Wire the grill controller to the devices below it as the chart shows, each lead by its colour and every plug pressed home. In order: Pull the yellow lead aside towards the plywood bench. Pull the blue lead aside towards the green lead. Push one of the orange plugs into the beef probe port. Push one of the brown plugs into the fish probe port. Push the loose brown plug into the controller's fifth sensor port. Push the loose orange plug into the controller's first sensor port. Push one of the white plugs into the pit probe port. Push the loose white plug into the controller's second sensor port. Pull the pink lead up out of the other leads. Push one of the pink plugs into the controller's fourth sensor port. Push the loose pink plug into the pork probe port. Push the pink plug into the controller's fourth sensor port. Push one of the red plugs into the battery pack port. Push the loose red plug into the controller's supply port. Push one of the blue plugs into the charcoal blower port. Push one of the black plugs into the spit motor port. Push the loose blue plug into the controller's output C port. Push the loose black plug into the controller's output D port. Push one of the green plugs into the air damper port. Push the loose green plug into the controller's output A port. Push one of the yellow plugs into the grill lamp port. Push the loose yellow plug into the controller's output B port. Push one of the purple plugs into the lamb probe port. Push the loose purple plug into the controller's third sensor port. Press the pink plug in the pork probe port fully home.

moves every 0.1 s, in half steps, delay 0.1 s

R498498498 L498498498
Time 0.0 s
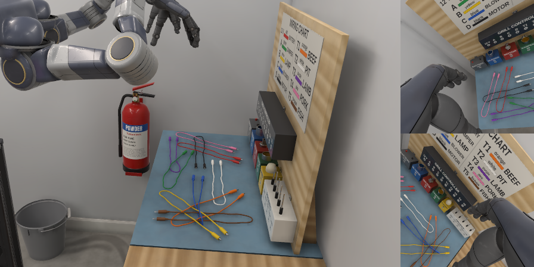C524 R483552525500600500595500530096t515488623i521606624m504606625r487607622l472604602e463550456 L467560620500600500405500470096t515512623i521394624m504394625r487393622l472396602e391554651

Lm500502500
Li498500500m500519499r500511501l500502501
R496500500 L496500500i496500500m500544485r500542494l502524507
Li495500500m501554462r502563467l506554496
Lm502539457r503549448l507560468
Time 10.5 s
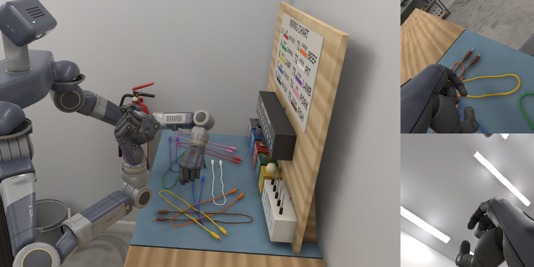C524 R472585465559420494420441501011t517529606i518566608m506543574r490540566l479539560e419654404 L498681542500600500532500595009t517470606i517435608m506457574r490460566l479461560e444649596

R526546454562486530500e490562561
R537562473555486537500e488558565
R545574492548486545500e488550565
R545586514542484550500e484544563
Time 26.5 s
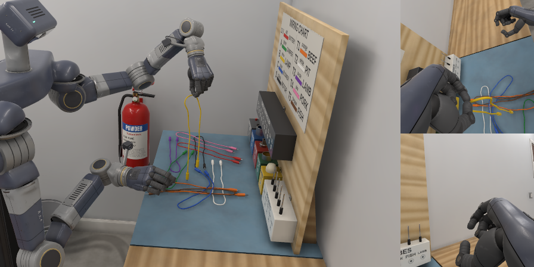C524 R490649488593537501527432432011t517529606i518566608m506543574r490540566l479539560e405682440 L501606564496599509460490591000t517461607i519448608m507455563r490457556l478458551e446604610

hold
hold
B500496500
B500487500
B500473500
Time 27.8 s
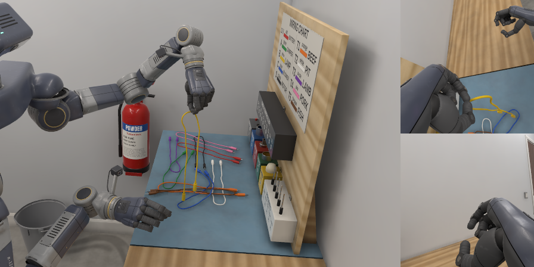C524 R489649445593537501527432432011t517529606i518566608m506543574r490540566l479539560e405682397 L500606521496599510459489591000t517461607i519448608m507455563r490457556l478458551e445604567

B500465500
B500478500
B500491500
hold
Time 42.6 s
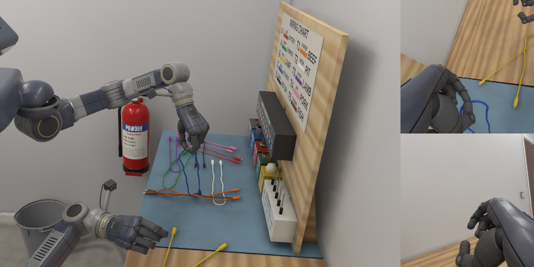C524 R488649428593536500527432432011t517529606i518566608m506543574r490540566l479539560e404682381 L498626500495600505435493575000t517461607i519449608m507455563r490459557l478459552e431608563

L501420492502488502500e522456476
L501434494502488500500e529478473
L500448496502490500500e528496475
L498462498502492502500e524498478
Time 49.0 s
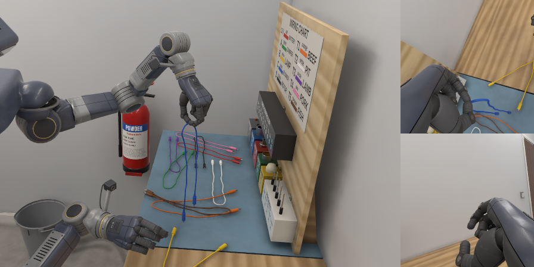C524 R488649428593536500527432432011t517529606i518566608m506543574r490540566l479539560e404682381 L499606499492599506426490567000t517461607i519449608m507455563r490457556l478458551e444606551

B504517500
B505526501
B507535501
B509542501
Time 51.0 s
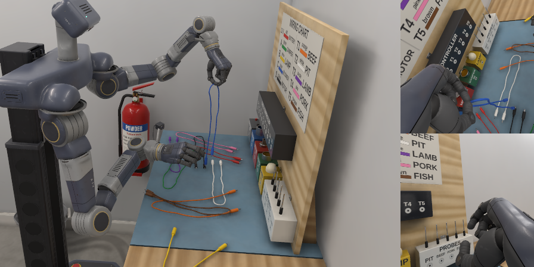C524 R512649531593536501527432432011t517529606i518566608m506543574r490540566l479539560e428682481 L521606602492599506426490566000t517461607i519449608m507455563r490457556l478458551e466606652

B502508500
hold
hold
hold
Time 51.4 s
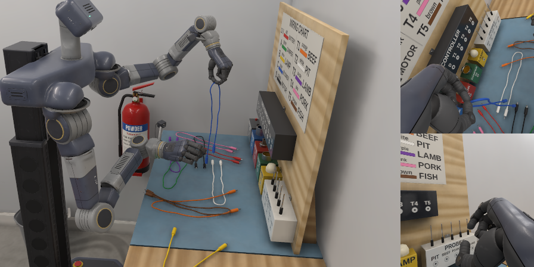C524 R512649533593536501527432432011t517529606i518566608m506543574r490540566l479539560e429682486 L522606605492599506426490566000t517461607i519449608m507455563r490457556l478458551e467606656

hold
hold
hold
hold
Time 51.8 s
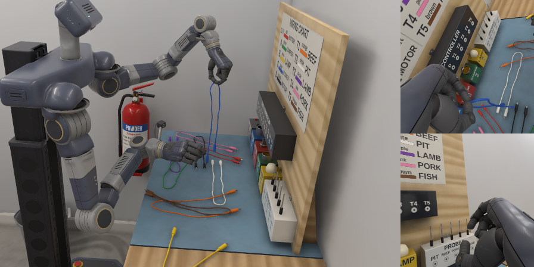C524 R512649533593536501527432432011t517529606i518566608m506543574r490540566l479539560e429682486 L522606605492599506426490566000t517461607i519449608m507455563r490457556l478458551e467606656

hold
hold
hold
hold
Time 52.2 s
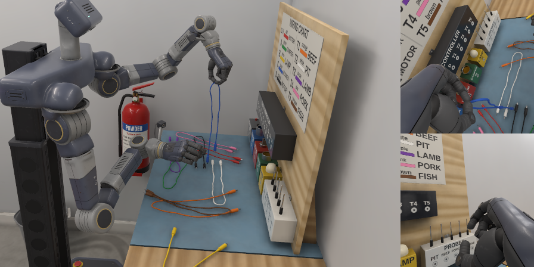C524 R512649533593536501527432432011t517529606i518566608m506543574r490540566l479539560e429682486 L522606605492599506426490566000t517461607i519449608m507455563r490457556l478458551e467606656

hold
hold
hold
hold
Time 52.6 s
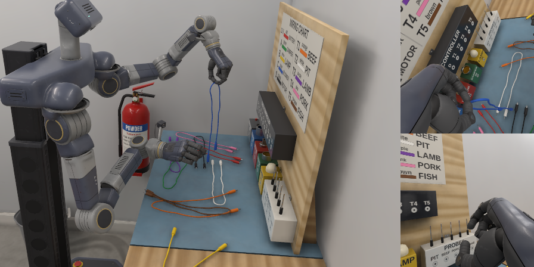C524 R512649533593536501527432432011t517529606i518566608m506543574r490540566l479539560e429682486 L522606605492599506426490566000t517461607i519449608m507455563r490457556l478458551e467606656

hold
R500496478500502500500 L490502479500498500500e498492502
R502490456500504498500 L480504454500496500500e496482502
R502486436500508498500 L472506433500492498500e505486492
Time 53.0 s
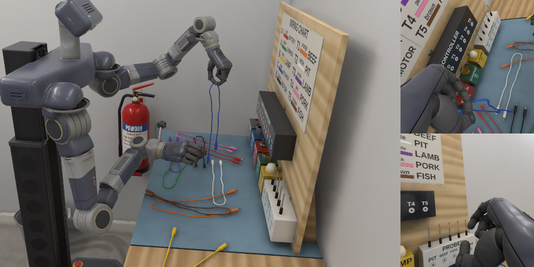C524 R513648530593536500527432432011t517529606i518566608m506543574r490540566l479539560e428682485 L521607602492599506425490565000t517461607i519449608m507455563r490457556l478458551e466605656

R501484422500510498500 L467510419500490498500e516494481
R504482410500510498500 L463512406498490500500e523496474
R507482404500510498500 L461516402498488500500e525492468
R505482406500510496500 L461518402500486498500e528486460
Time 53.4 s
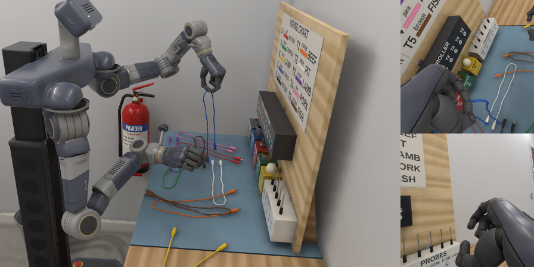C524 R514645513593535494521432430011t517529606i518566608m506543574r490540566l479539560e421682479 L514609584492600505420491560000t517461607i519449608m507455563r490457556l478458551e469603653

R504482416498510496500 L461520404500484498500e531484453
R502484432498508498500 L461522404498482498500e531486449
R500490452500506500500 L463528406498482498500e529482442
R498494474 L464536412498478498500
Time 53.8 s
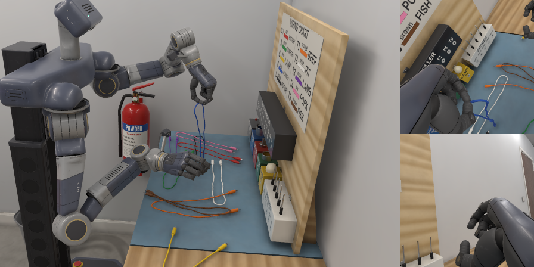C524 R515641496594533488515431429011t517529606i518566608m506543574r490540566l479539560e417679469 L506614562493600504413492549000t517461607i519449608m507455563r490457556l478458551e475599643

L465540420498474498500
R498498500 L475544443498474498500
L485546470498476498500
L487548505498480498500e502512502
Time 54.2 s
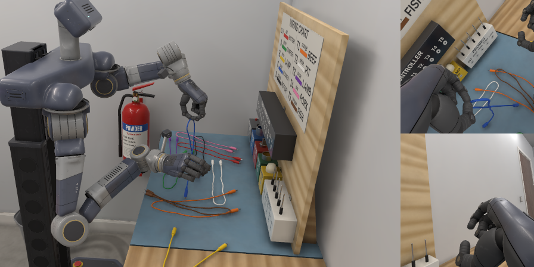C524 R515641493593534487515431429011t517529606i518566608m506543574r490540566l479539560e416679468 L500625547494600502405494531000t517461607i519449608m507455563r490457556l478458551e481597629

L487550533498484498500e493520530
L483556557500484498500e486526547
L480562568500484498500
L479564574500484498500
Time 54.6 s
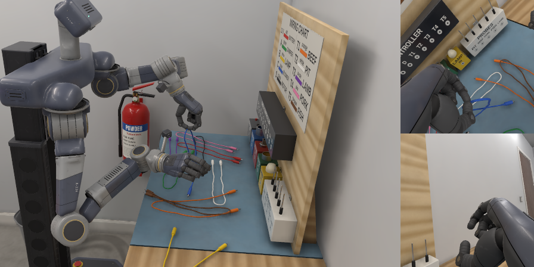C524 R515641494593533487515431429011t517529606i518566608m506543574r490540566l479539560e416678468 L497636555496600501402495520000t517461607i519449608m507455563r490457556l478458551e480601635

L477564576500484500500
L477560578500484500500e457538570
L476558580500484498500e449530574
L474558582502486498500
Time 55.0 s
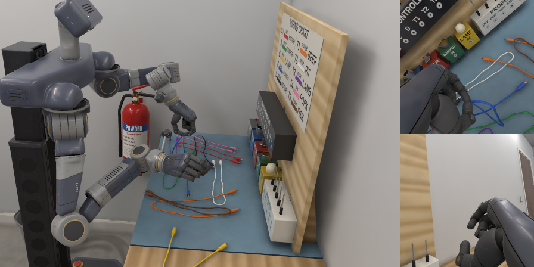C524 R515641494593533487515431429011t517529606i518566608m506543574r490540566l479539560e416678468 L493650572496600500400496508000t517461607i519449608m507455563r490457556l478458551e472610650

L474558582502486498500
L476558582500486498500
L476556582500486498500e403532567
L474556582502486500500e398524557
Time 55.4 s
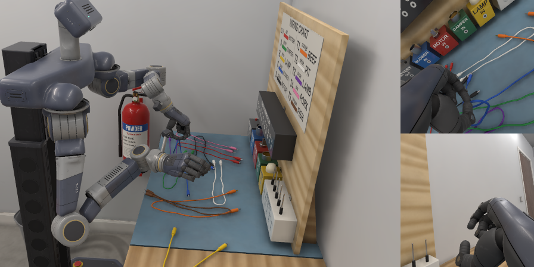C524 R515641494593533487515431429011t517529606i518566608m506543574r490540566l479539560e416679468 L488663590498600500400498497000t517461607i519449608m507455563r490457556l478458551e456619666

L474558580502484500500e393526548
L477558578500484498500e384522539
L477558578500484498500e381512531
L477562578502484498500
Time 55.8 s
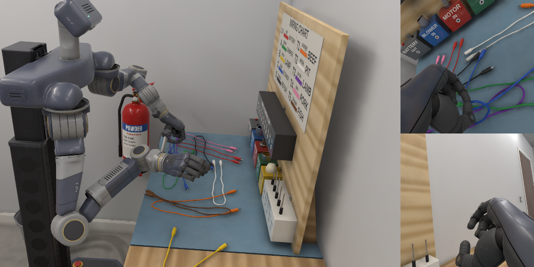C524 R515641494593533487515431429011t517529606i518566608m506543574r490540566l479539560e416678468 L482678610499600500401499484000t517461607i519449608m507455563r490457556l478458551e425624679

L477564574502484498500
L480560564500488498500
L483556553500492498500e428500497
L488546539e452500496
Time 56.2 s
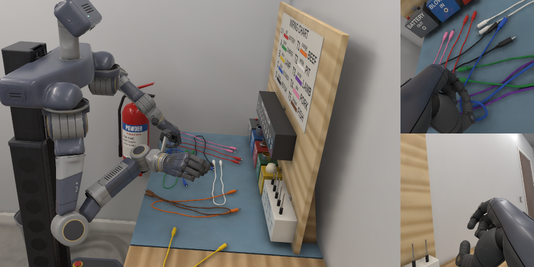C524 R515641494593533487515431429011t517529606i518566608m506543574r490540566l479539560e416678468 L478691625500600500403500475000t517461607i519449608m507455563r490457556l478458551e404626679

L492536525e470504495
L495520512t502489493i502508493m500500502r500501502l500501501
Lt500503498i499492499m500501504r500501504l500501503
Lt500514499i498481500m499501509r500503507l501503506
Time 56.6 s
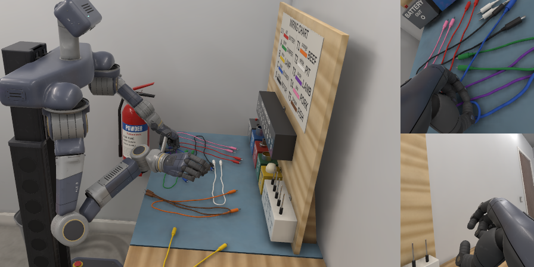C524 R515641494593533487515431429011t517529606i518566608m506543574r490540566l479539560e416679468 L477696628500600500403500474000t517461607i519448608m507455564r490458557l478459552e400627679

Lt500517499i498480500m500501505r500502507l501502507
Lt500512501m500500503
Lt499506501i499496500m500500504
Lt500504500r500500502
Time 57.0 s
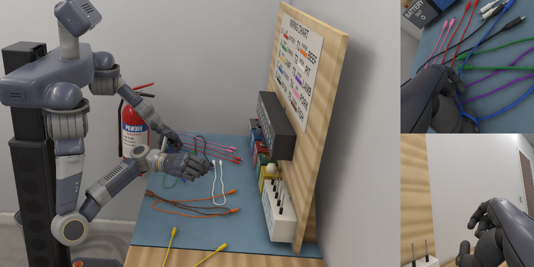C524 R515641494593533487515431429011t517529606i518566608m506543574r490540566l479539560e416679468 L477696628500600500403500474018t517476606i517428607m507457571r490460565l479461559e400627679

L498496498t500503500l500500501
L500482498
L500466498
L499448494
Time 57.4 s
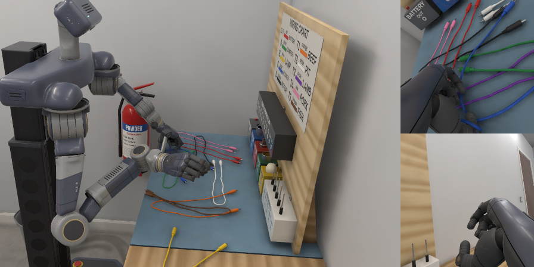C524 R515641494593533487515431429011t517529606i518566608m506543574r490540566l479539560e416679468 L478694628500600500403500474021t517479606i517429608m506457574r490460566l478461560e400626679

L501434486t500499500
L504424476e537458509
L507420467e555456509
L509426463
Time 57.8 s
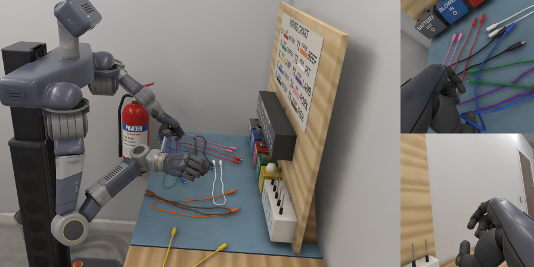C524 R515641494593533487515431429011t517529606i518566608m506543574r490540566l479539560e416679468 L478679625500600500403500474020t517478606i517429608m506457574r490460566l478461560e405618681

L507442465
L502466476
hold
hold
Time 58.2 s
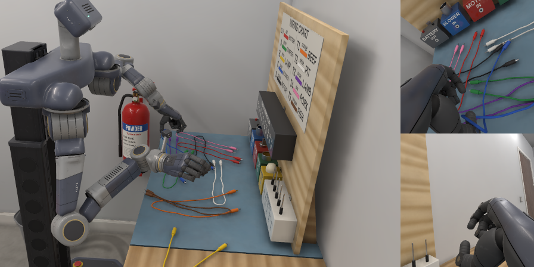C524 R515641494593533487515431429011t517529606i518566608m506543574r490540566l479539560e416679468 L480669618500600500403500474020t517478606i517429608m506457574r490460566l478461560e416613681

hold
hold
hold
L500500500
L500500500
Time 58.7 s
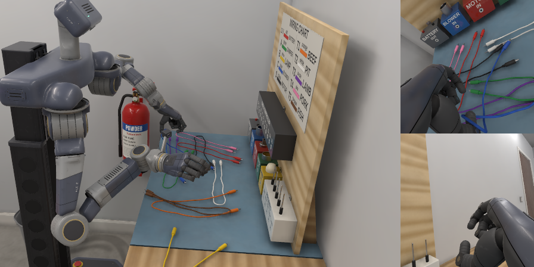C524 R515641494593533487515431429011t517529606i518566608m506543574r490540566l479539560e416679468 L480669619500600500403500474020t517478606i517429608m506457574r490460566l478461560e416613681

hold
hold
L507520495
L515544491
L519560490
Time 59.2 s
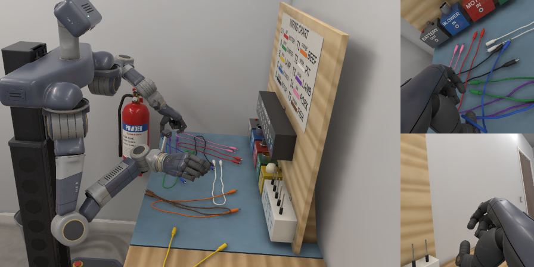C524 R515641494593533487515431429011t517529606i518566608m506543574r490540566l479539560e416679468 L481671618500600500403500474020t517478606i517429608m506457574r490460566l478461560e417615681

L517566490e531542489
L511558491e523534490
L505544494e511524495
L500524496e504516496
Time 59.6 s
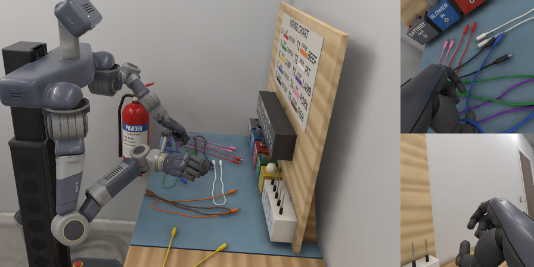C524 R515641494593534487515431429011t517529606i518566608m506543574r490540566l479539560e416679468 L485685616500600500403500474020t517478606i517429608m506457574r490460566l478461560e424624679

hold
hold
L498498500
hold
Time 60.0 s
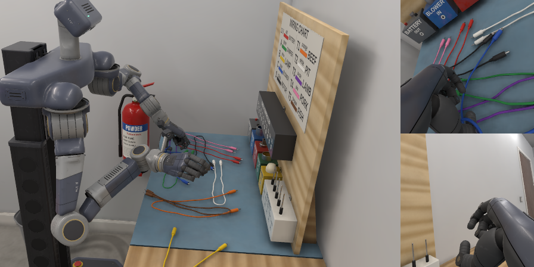C524 R515641494593533487515431429011t517529606i518566608m506543574r490540566l479539560e416678468 L485688616500600500403500474020t517478606i517429608m506457574r490460566l478461560e424625679

hold
hold
L498496500
hold
hold
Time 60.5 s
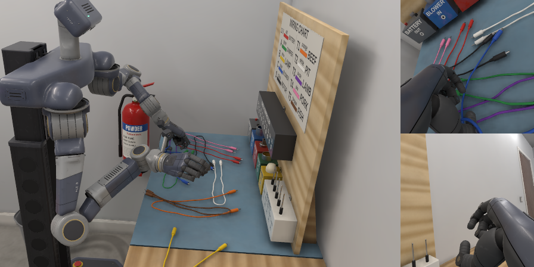C524 R515641494593533487515431429011t517529606i518566608m506543574r490540566l479539560e416678468 L485687616500600500403500474020t517478606i517429608m506457574r490460566l478461560e423625679

hold
Lt500500501i500499502m500500501
Lt501505508i500492510m499499511r500501505l501500501
Lt501517516i501479516m498489532r499499524l502503513
Lt501527515i502475513m498460546r497473549l499491537
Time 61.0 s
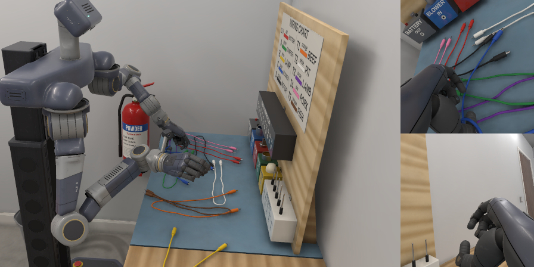C524 R515641494593533487515431429011t517529606i518566608m506543574r490540566l479539560e416678468 L485687616500600500403500474023t517479609i516426612m506457578r490461568l479461560e423625679

Lt497528507i504480506m499441536r498442548l493459546
Lt499516501m500450516r499442527l492435526
Lt498506499i503494499m500478501r500460504l492448504
Lt499503499i501497499m500492499r500483498l500478495
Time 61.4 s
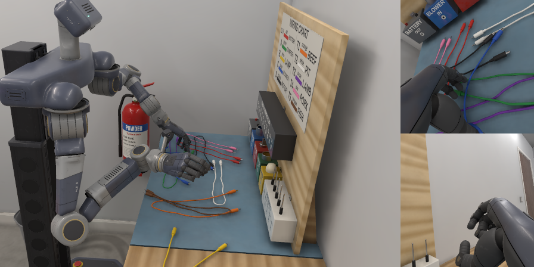C524 R515641494593533487515431429011t517529606i518566608m506543574r490540566l479539560e416678468 L485687616500600500403500474095t516510623i520397625m504402626r488411624l473423610e423625679

Lt498503499m500497500l501493497
Lt499503499l501495497
Lr500499500
hold
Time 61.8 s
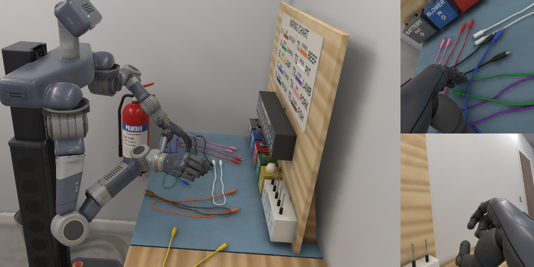C524 R515641494593533487515431429011t517529606i518566608m506543574r490540566l479539560e416678468 L485687616500600500403500474096t515513622i521395624m504394625r488394622l472398603e423625679

L498486498
L498470498t500499500l500501501
L498452500t500498500
L498436500t500498501l501500500e503460506
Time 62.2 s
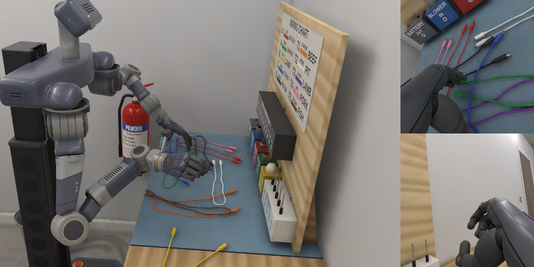C524 R515641494593533487515431429011t517529606i518566608m506543574r490540566l479539560e416678468 L485683616500600500403500474096t515513622i521395624m504394625r488393622l472396602e424622679

L498420498t501498501l500499500e505450507
L498412498e506450503
Re498498500 L496416498t500501500e502452500
L496426500e500458498
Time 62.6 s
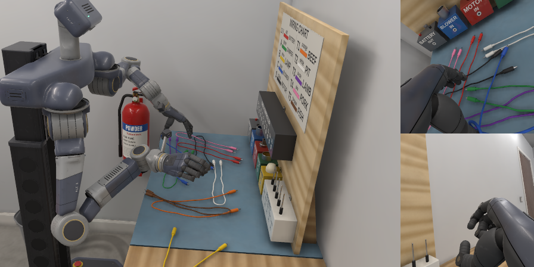C524 R515641494593533487515431429011t517529606i518566608m506543574r490540566l479539560e416678468 L485665616500600500403500474096t516510623i521394624m504394625r488393622l472396602e424611680

L498454500e498476502
hold
L498498500
hold
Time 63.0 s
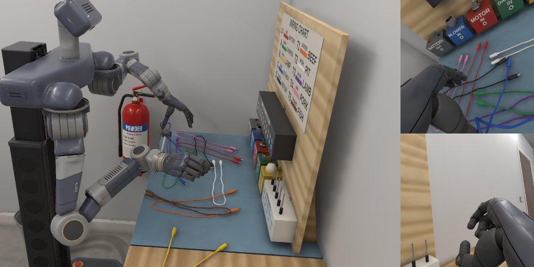C524 R515641494593533487515431429011t517529606i518566608m506543574r490540566l479539560e416679468 L485657616500600500403500474096t515512623i521394624m504394625r488393622l472395602e424608680

hold
hold
hold
Lm500504500
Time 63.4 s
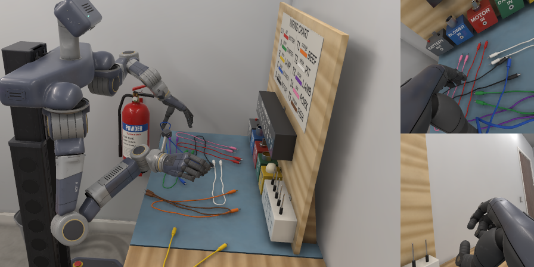C524 R515641494593533487515431429011t517529606i518566608m506543574r490540566l479539560e416679468 L485657616500600500403500474096t515512623i521394624m504394625r488393622l472395602e424608680

Li498500500m500524497r500516501l501505503
Li496500500m501550480r500544492l502527507
Li495500500m502554456r502562464l506557493
Lm501532457r503546448l507558463
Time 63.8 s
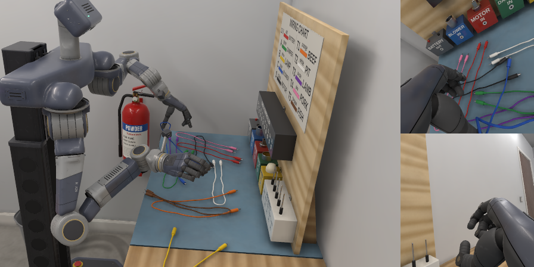C524 R515641494593533487515431429011t517529606i518566608m506543574r490540566l479539560e416679468 L485657616500600500403500474077t515512623i517394624m505446603r488441610l474429608e424608680

Lm501511475r502519457l504533454
Ll501507470
Lm501501495l500500490
Lr500500498l501500498
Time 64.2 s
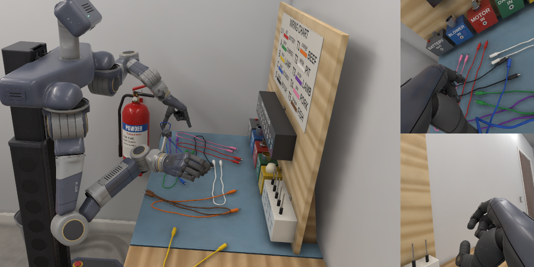C524 R515641494593533487515431429011t517529606i518566608m506543574r490540566l479539560e416679468 L485657616500600500403500474071t515512623i516396624m506456578r490460568l478462564e424608680

Ll501500498
Lt500498501i500502501r500499499l500499497
L502508498t500490501i500511501l500499497
L504520498500500498500t500488501i500512501
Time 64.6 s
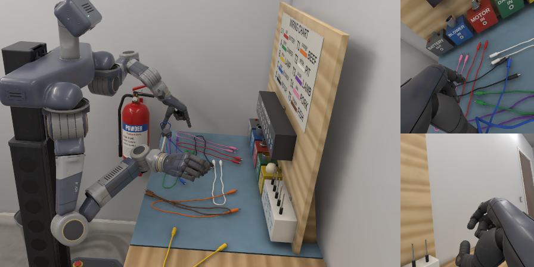C524 R515641494593533487515431429011t517529606i518566608m506543574r490540566l479539560e416679468 L485658616500600500403500474069t515511623i516398625m507456574r490460566l479461561e424608680

L506532497t500487501i500512496
L506540497500500496500i499504499
L508546497501500494500i499502496
L509552495503500494500t500500497e512528499
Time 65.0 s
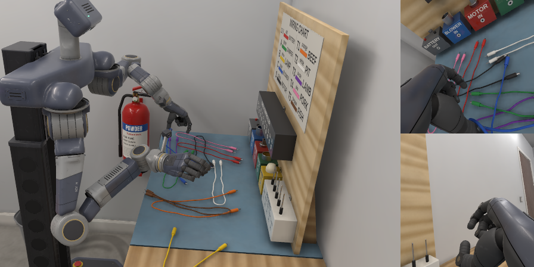C524 R515641494593534487515431429011t517529606i518566608m506543574r490540566l479539560e416679468 L487666616502600500403502474047t515496626i515411624m507456574r490460566l479461560e426612680

Re504500496 L509560495503500494500e514532495
L509564495503500492500t500498496i501500500e511542493
L508560497503500492500t500495500i501505500m500500499r500500499l500500499e502544496
L506554499501500492500t500501501i500501500m499500500r500501500l501500500e499540492
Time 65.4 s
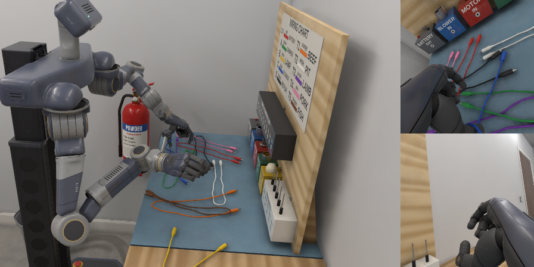C524 R515641494593534487515431429011t517529606i518566608m506543574r490540566l479539560e416678468 L490679615507600502404507474045t515495622i515413621m507456574r490460566l479461560e428620679

L502546498501500494500t497500498r500500501e497534494
L500538498503500494500m500500501r500500501e498528496
L500530498503500494500i500499500e498524496
L500524498501500494500t501500499i500499500e498516496
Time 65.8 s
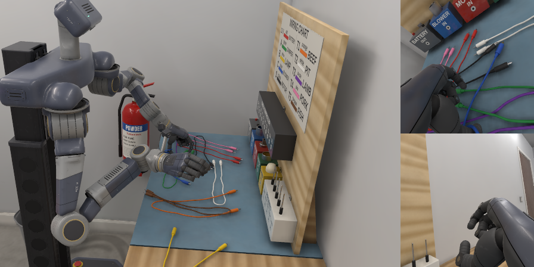C524 R515641494593533487515431429011t517529606i518566608m506543574r490540566l479539560e416678468 L491689615511599503404512475044t513494621i515414621m506456574r490460566l479461560e427628678

L498514500t501500500e496510498
hold
Lt501500500
hold
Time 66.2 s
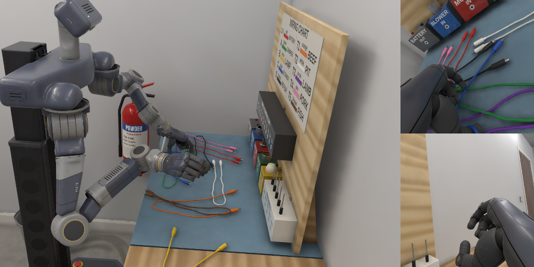C524 R515641494593533487515431429011t517529606i518566608m506543574r490540566l479539560e416679468 L491692614513599503404514475044t514494620i515413621m506456574r490460566l479461560e427630677

Lt501500500
L494496497499500506500
L488492497497500514500
L484484495494498520500
L482474494494498524500
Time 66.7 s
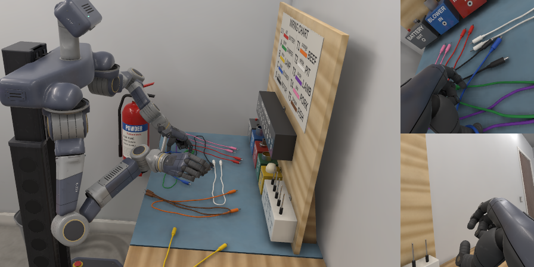C524 R515641494593533487515431429011t517529606i518566608m506543574r490540566l479539560e416679468 L489691614506600502404507474044t515493620i515413621m506456574r490460566l479461560e427629677

L484466495494500524500
L488462495496502520500
L490462495497502512500e512462501
L492460497e504468502
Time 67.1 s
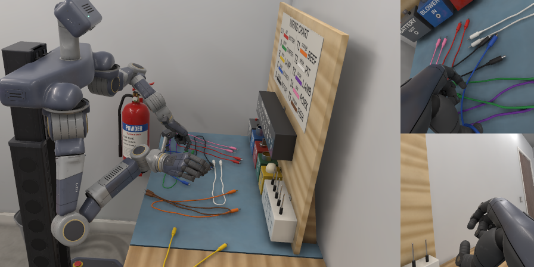C524 R515641494593533487515431429011t517529606i518566608m506543574r490540566l479539560e416679468 L486683613491600498404491474044t515493620i515413621m506456574r490460566l479461560e430622678

L494460499
L496460500
L498464500
L500470498
